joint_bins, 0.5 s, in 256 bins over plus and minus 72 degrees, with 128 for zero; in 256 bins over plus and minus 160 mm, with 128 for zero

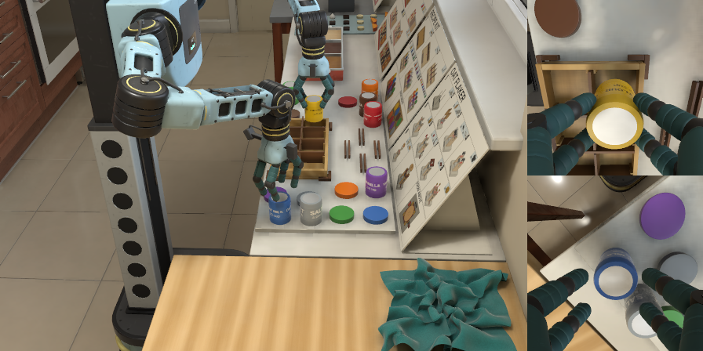R joints 96 84 -114 129 79 -76 -9, 350 -314 864, 0 0 -100, 57 82 0, 47, tips 19 -31 131, 19 32 131, -19 32 131, -19 -32 131. L joints 88 37 -101 111 -96 79 73, 416 100 875, 0 0 -100, 100 -1 0, 31, tips 19 23 130, 19 -24 130, -19 -25 131, -19 24 131. Torso joints 683. Base. Camera 480 -1524 1673, -11 84 -54, 99 10 -5

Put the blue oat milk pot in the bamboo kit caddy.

122 124 126 124 123 134 131 108 128 128 128 128 128 128 128 128 128 128 128 128 121 126 124 123 121 122 128 37 128 128 128 128 128 128 128 128 128 128 128 128 128 128 128 128
